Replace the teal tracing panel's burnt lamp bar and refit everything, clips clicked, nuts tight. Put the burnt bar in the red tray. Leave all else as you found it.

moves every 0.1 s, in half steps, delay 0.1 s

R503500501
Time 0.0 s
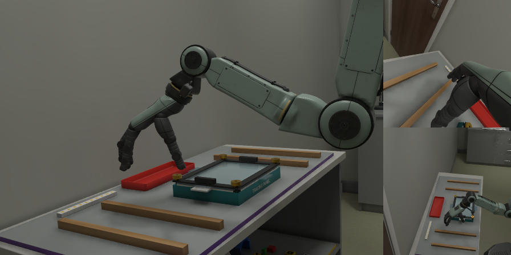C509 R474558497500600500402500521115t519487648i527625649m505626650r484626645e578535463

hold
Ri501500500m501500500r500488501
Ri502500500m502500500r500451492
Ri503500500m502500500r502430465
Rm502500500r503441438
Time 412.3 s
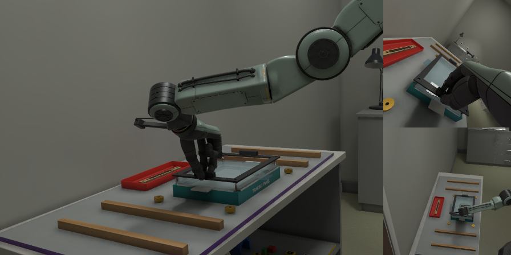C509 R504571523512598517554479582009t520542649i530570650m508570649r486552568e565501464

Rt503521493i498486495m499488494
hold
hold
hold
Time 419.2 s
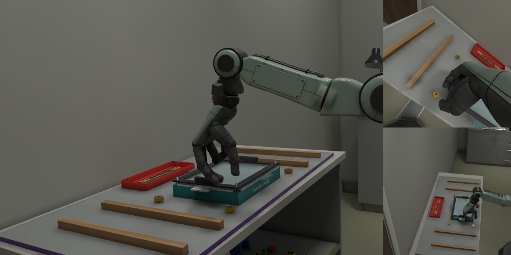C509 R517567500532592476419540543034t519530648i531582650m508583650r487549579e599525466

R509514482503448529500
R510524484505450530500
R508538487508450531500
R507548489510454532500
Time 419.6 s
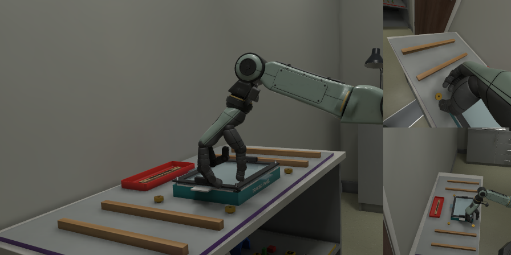C509 R518570497519598489402520507034t519530648i531582650m508583650r487549579e610529463

R507546489510464526500
R504534492508476518500
R501518496504488511500
hold
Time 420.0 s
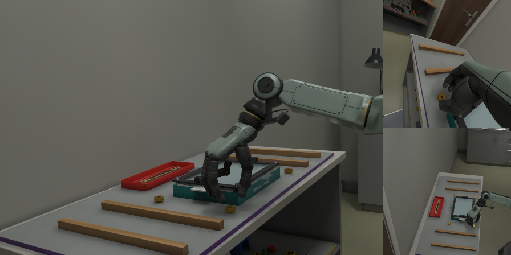C509 R519579496501600500402501479034t519530648i531582650m508583650r487549579e618532459

hold
hold
R499512503i500498500
R499522504t500504499i500496499m500498499r500500499
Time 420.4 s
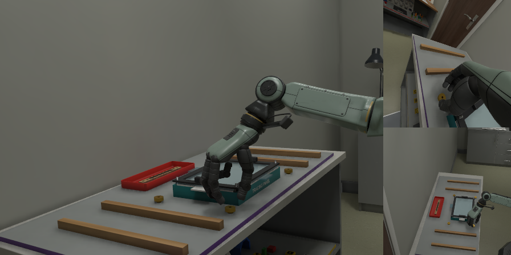C509 R519579496499600500402499478034t519530648i531582650m508583650r487549579e619532459

R499526504t500500501i500499499m500499500r500500501
R499524503t500502500i500499500m500499500r500499500
R498522501t501508498i500497499m500496499r500500498
R499520498t500501500i500501500m500500501r499500500
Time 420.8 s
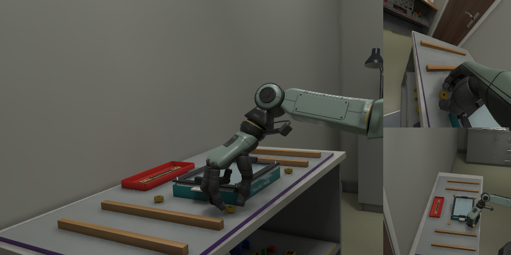C509 R519584497500600500402500478031t519531649i531580649m508582649r487548580e619532459

Rt500498501m500501501r500500501
Ri500503501m500502501
Rt500497501
Rt500497500
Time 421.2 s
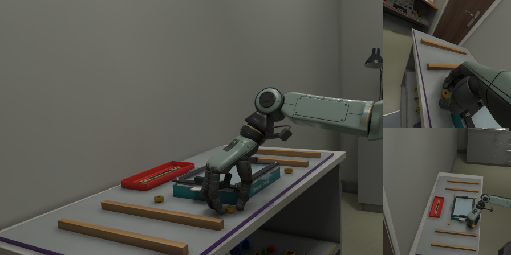C509 R519586497499600500402499478030t520533649i531581650m508581650r487548580e619532459

Rt500501500i500499500m500498500
Rt500505500i500495500m500494500
Rt500509500i500492500m500491500
R499504498t500510500i500490500
Rt500505500i500494500m500494500
Rt500504498i500499499m500498498
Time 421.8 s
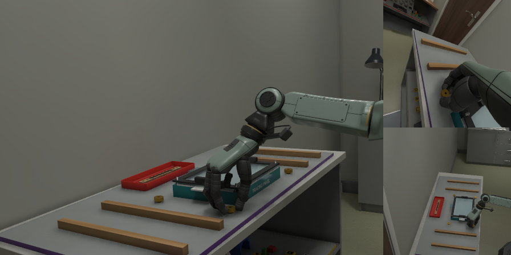C509 R519586497500600500402500478019t520537649i531575650m508575651r487548580e619532459

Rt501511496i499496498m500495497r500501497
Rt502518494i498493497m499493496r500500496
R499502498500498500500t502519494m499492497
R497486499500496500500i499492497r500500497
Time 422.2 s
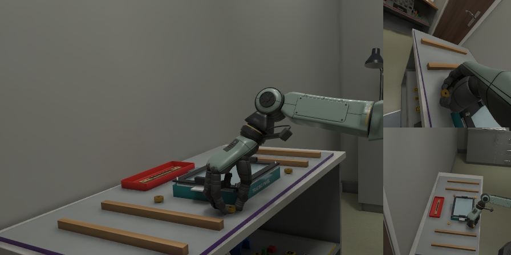C509 R519586497500600500402500478017t520537648i531574650m508573650r487549577e619532459

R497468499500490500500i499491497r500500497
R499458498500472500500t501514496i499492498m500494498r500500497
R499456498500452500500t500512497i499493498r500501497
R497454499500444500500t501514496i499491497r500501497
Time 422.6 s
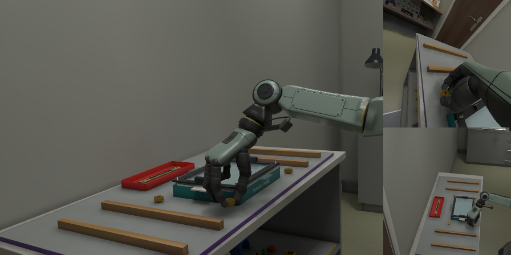C509 R519581497500600500405500468016t520539648i531575650m508572649r487548574e616531461

R498458501499442498500t501516496i498490497m500494498r500501497
R503468510499442498500t502517495m500494497r500501497
R507478521499442498500r500501497
R512490532499440498500r500501498
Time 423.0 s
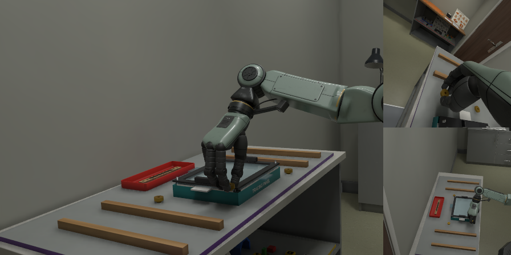C509 R519572498500600500428500431015t519539648i531575650m508572650r487550570e606526470

R515498541499440498500
R514502544499442498500
R513502540499446498500
R511502528500458500500
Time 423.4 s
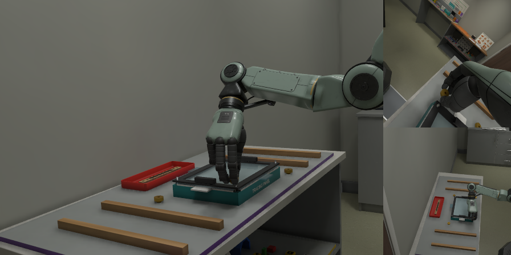C509 R522571506500600500465500406015t519539648i531575650m508572649r487551568e595518481

R508504518500472500500
R505504509501486497500
hold
Rt502514496i499491497m500495498r500501499
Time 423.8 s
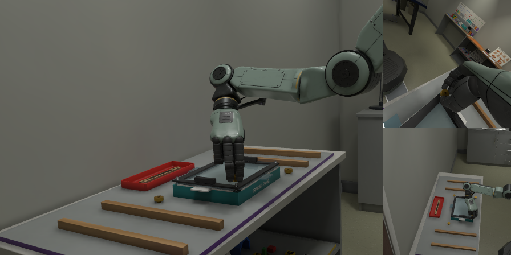C509 R524571512500600500487500401015t519539648i531575650m508572649r487551568e589512487

Rt501511497i499492498m500497499
hold
R499508498
R499514498
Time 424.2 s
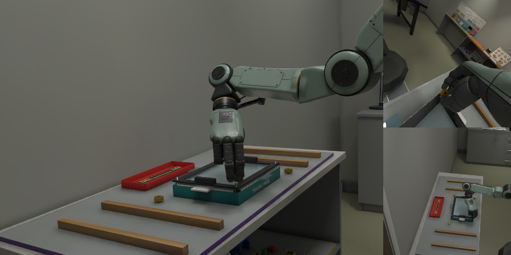C509 R524571511500600500488500401016t519539648i531575650m508573649r487552567e589512487

R499514498
R499512498
R501508497
Rt502512497
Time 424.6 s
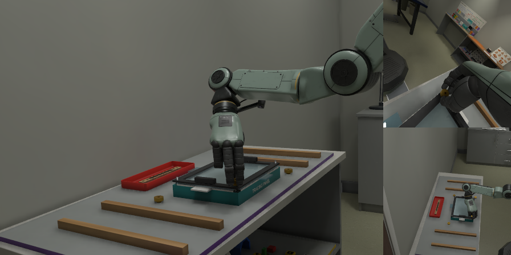C509 R524574512500600500487500401016t519538648i531575650m508573650r487552567e588511487

Rt503513496i498492497m500495498
Rt503515495i498491497m500494498
Rt503517495i498490497
R501502497500506500500
R501502497500514500500
R503502497500522500500
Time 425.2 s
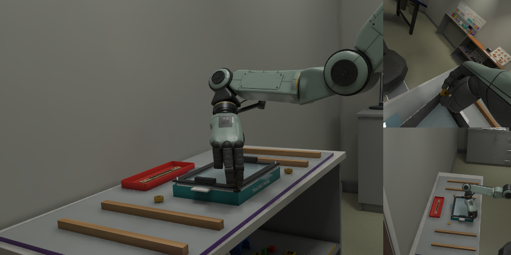C509 R524574512500600500486500401016t519538648i530574650m508572650r487552567e589512487

R503502497501532502500
R503502497503552501500
R503504497502572499500
R503504497500580500500
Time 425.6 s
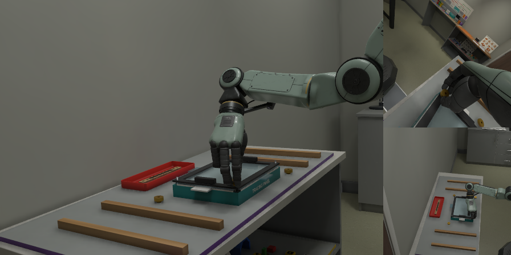C509 R524574512500600500460500408016t518538648i530574650m508572650r487552567e596517483

R503502495500582500500
R501504496500584500500t505517495
R501504496501582502500
R500502494503580501500
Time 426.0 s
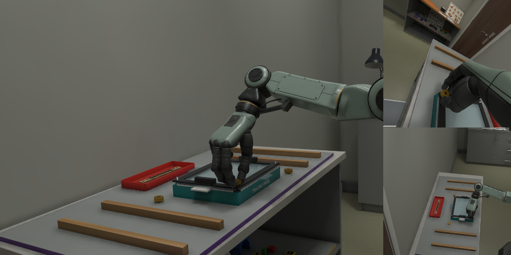C509 R524574512501600499414501448016t518538648i530574650m508572650r487552567e610527473

R500502494503576501500
R500502494501570502500
R498502494500566500500
R498502494502564499500
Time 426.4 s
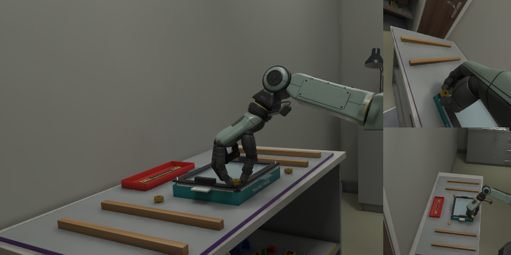C509 R524574512500600499400500503016t519538648i530574650m508572650r487552567e620532461

R498502492502562499500
R496502493503558501500
R496502495503558501500
R496502495502560499500
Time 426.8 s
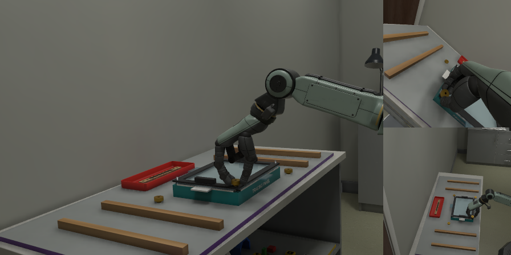C509 R524574512500600500412500548016t519538648i530574650m508572650r487552567e624534455

R494502495500562500500
R494502495500562500500
R494502495502564499500
R494502495502566499500
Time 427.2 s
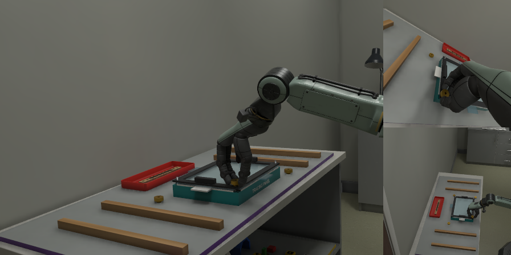C509 R524574511500600499443500582016t519538648i530574650m508572650r487552567e622534453

R492502496499570498500t506518495
R493502498499574498500
R493502498500578500500
R493502498502582499500
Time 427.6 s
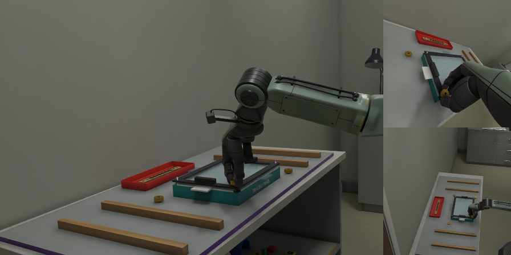C509 R524574511500600500493500600016t519538648i530574650m508572650r487552567e612531454

R491502499501582497500
R492502500499576498500
R494502502499548498500
hold
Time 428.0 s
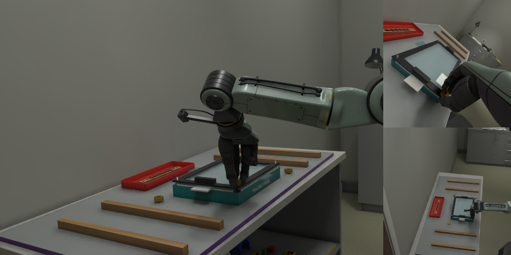C509 R524574511500600500551500586016t519538649i530574650m508572650r487552567e595524458

hold
hold
R499502498
hold
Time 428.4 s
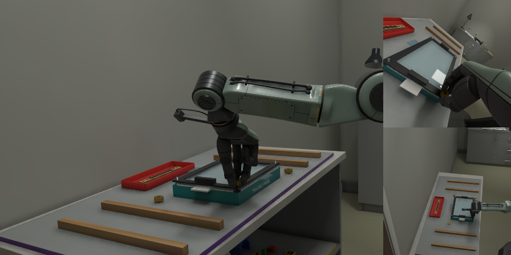C509 R524574511501600500557500582016t519538649i530574650m508572650r487552567e592523458

hold
hold
R499502498
hold
hold
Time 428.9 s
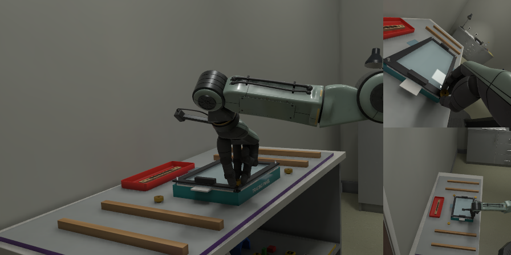C509 R524574511500600500557500582016t520538649i530574650m508572649r487552567e593523458

hold
Rt503518494
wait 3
R496502501t502514496i499492497m499497499
R495502504t501505499i500497499m500499500
R495502504500496500500t501500500i500501500m501500500
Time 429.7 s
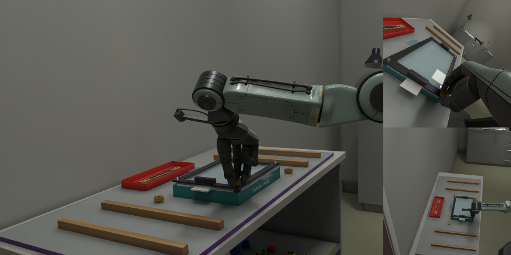C509 R524574511501600500557500582016t520538648i530575650m508572650r487552567e592523458

R494502502501492502500t501500500m501501500
R496500499501480502500t501500499i500501500
R497496499500466500500t501500499i500501500m500501499
R497492499500444500500t501498500i500503500m500502499
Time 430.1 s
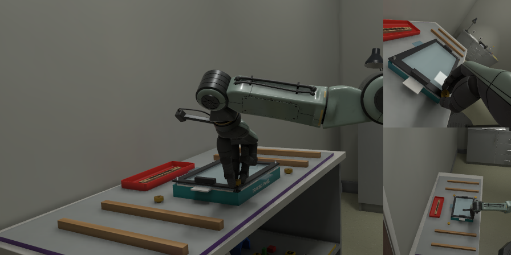C509 R524574511500600500547500588020t520536649i530576650m509574650r487552567e594524458

R499488498500428500500t501494500i500506500m499507499r500499503
R503488497501422502500t500495500i500505500m499507499r500498506
R503488497501422502500t499497500m499505500r500499506
R501494496501424502500r500499507
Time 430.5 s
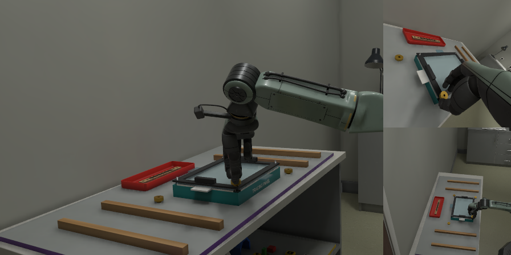C509 R524571511501600500495500600031t520531648i530581650m508582649r487550571e608530455

R499500498501426502500m500499501r500499506
R501502497501432502500r500499505
R501502497501436502500r500499503
R501502497498438501500
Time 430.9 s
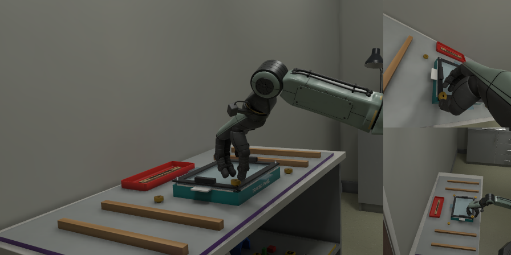C509 R524570511501600500444500583032t520531648i530582650m508581650r487549578e620533454

R501502497498438501500
R501504497501438502500
R501504497501440502500
R501502497498440501500
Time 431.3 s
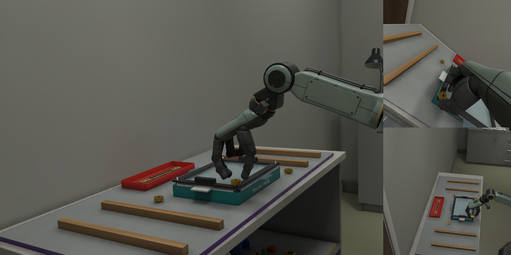C509 R524570511500600501412500547032t520531648i530582650m508581650r487548579e624534455

R502502499497438499500
R500502500498434501500
R500502500498432501500
R500502500497428499500
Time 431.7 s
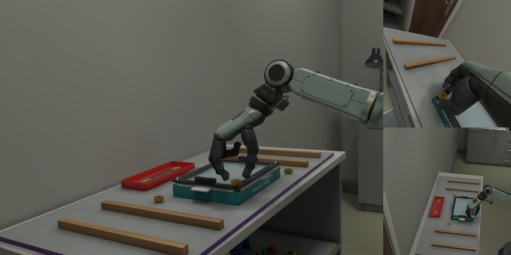C509 R524570511500600501400500500032t520531648i530582650m508581650r487548579e620532460

R499502498499424498500
R499502498499422498500
R499504498497420499500
R500506500497420499500
